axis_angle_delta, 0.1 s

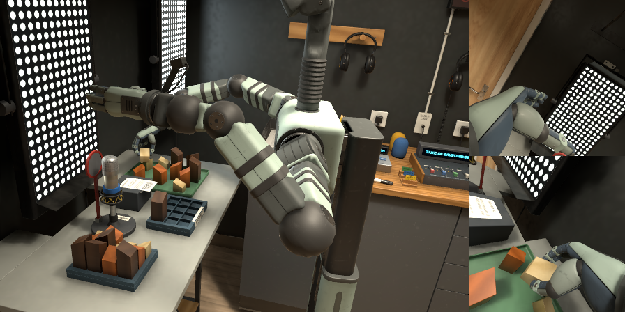R 629 -325 108, -1 19 -98, 95 31 5, 33, tips 12 16 104, 20 62 105, 6 62 105, -8 34 49. L 472 309 515, 45 -89 -9, -90 -44 -4, 81, tips 13 10 103, 18 -89 104, 3 -89 105, -11 -90 102. Base. Camera 174 1060 710, 6 -92 -38, -99 -10 7

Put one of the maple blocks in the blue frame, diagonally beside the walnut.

right position: -1.5 3.1 3.2; rotation: -0.35 -0.84 -0.41 7.4; gripper: 1.9; thumb: 0.1 1.6 -0.3; index: -0.1 -0.9 -0.2; middle: 0.0 -0.8 -0.2; ring: 0.0 0.0 -0.1
left position: 0.0 0.0 0.0; rotation: 0.32 -0.85 0.43 0.1
